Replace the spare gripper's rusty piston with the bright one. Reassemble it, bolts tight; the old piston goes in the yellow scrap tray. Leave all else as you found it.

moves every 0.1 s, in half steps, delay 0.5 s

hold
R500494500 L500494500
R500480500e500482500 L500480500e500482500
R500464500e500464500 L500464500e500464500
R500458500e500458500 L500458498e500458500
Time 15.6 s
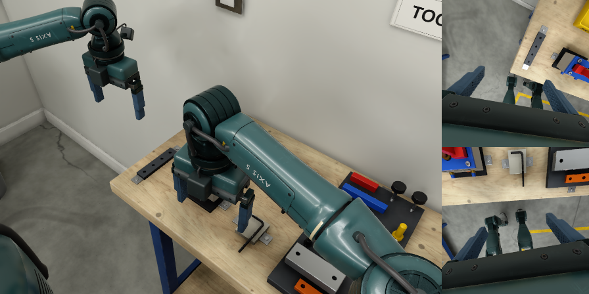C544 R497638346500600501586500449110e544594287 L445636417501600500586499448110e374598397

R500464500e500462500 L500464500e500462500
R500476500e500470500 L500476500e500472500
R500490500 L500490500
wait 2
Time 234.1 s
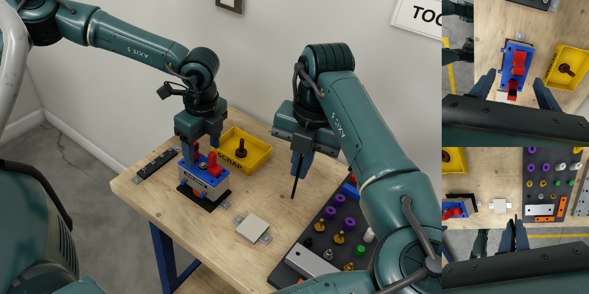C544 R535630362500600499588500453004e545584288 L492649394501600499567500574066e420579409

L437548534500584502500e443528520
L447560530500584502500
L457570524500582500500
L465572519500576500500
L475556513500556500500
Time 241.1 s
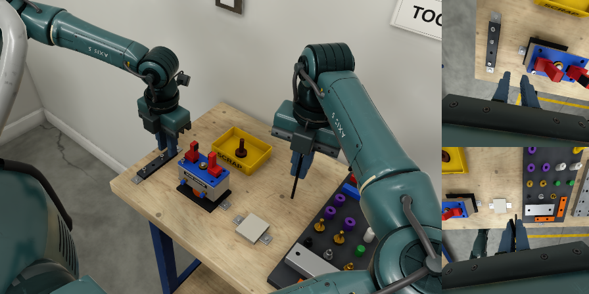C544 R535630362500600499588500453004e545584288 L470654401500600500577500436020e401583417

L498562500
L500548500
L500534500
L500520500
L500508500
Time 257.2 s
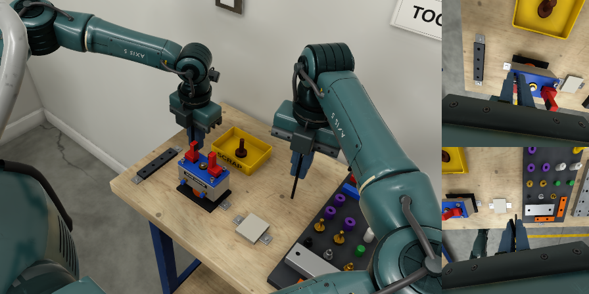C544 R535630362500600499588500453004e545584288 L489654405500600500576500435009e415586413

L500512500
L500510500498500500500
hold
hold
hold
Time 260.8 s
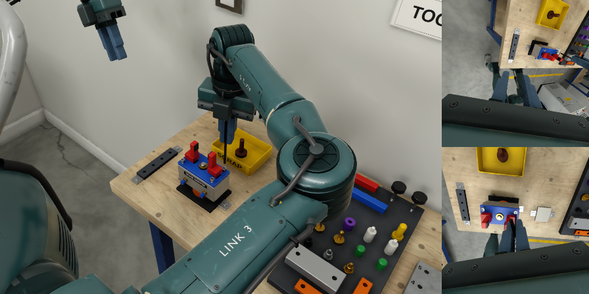C544 R503639393499600499594500467004e528586321 L444617437528590466569456442025e366585418

R500510500
R502504500500500498500
hold
R502504500
R502504500500508500500
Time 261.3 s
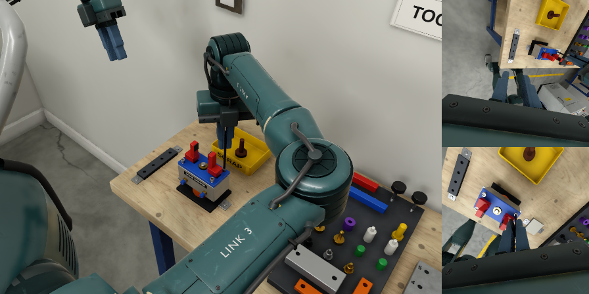C544 R502643393500600499599500515004e528589322 L444617437528590466569456442025e366585418

R504504500500548500500
R504504500500588500500
R506504498500606498500
R506502498500610500500
R506502496500610500500
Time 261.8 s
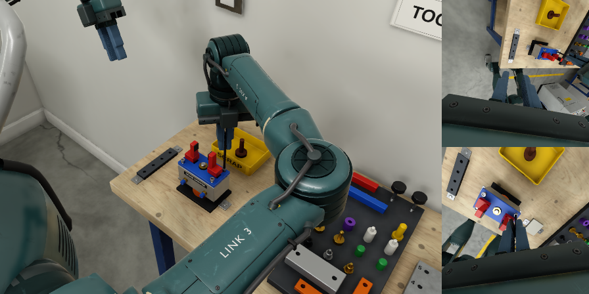C544 R502644393500600499599500515004e528590322 L444617437528590466569456442025e366585418

R504502496500610500500e502488496
R502502496500610500500
R502502494500608498500
R500502494500608500500
R500502496500610500500
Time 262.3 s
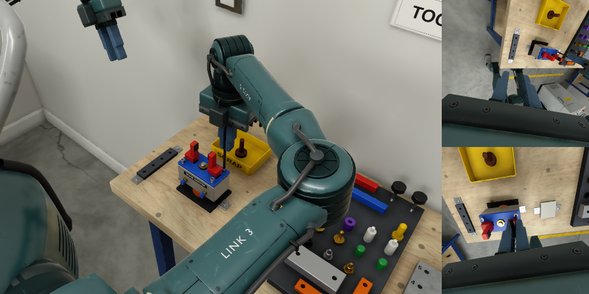C544 R503644393499600499583500444004e528589321 L444617437528590466569456442025e366585418

R498502496500608500500
R496502496500608500500 L500502500
R496502498500610500500e498482496
R494502498500608500500
R494502500500608498500
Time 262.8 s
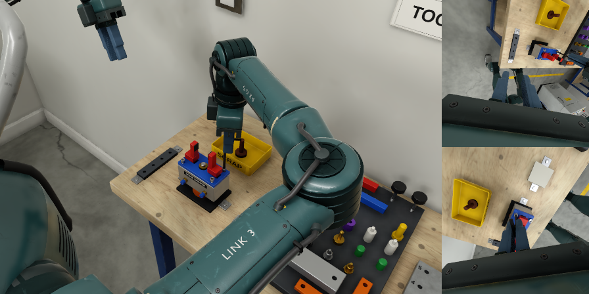C544 R504644391499600500493500400004e530586319 L444617437528590466569456442025e366585418

R494502502500608500500
R494502502502608500500
R494502504502610500500
R496502504500610500500
R496502506500608500500e488480506
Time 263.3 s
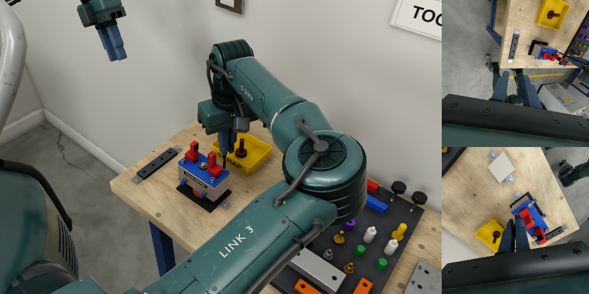C544 R503644390500600501406500465004e530583318 L444617437528590466569457442025e366585418

R496502506500608498500
R498502508500608498500
R500502508502608500500
R500502508502608500500
R502502508500608498500
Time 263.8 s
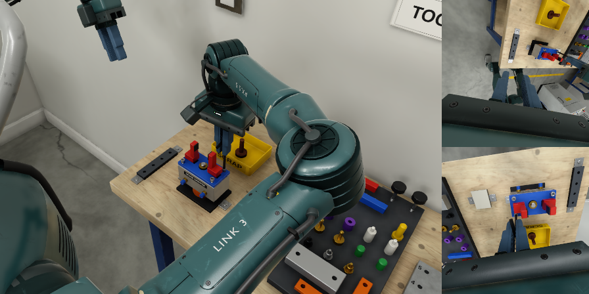C544 R502644390500600501423500563004e528579319 L444617437528590466569457442025e366585418

R502500508500608498500
R504500506500610500500
R504500506502600500500
R502492504502554500500
R500486502502500498500
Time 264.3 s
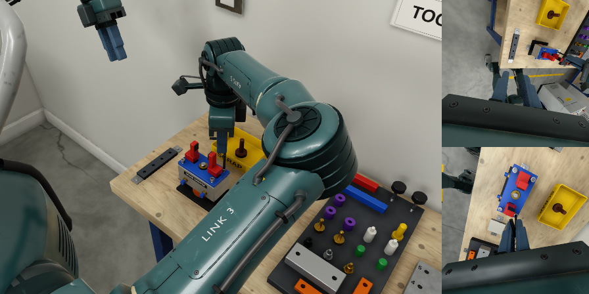C544 R501644391501600500515500599004e524575321 L444617437528590466569457442025e366585418

R498488500502446500500
R496496496500406500500
R498500492498390500500
R498500492500386500500e510510494
R500500494500386500500
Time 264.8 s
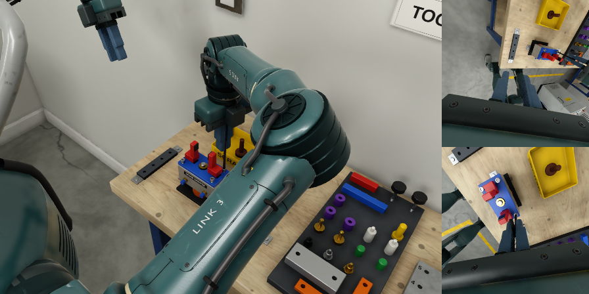C544 R502643393501600499578500562004e521572322 L444617437528590466569457442025e366585418

R502500494500386500500
R502502494500386500500
R502502494500386500500
R504502496500386500500
R506500498500386500500
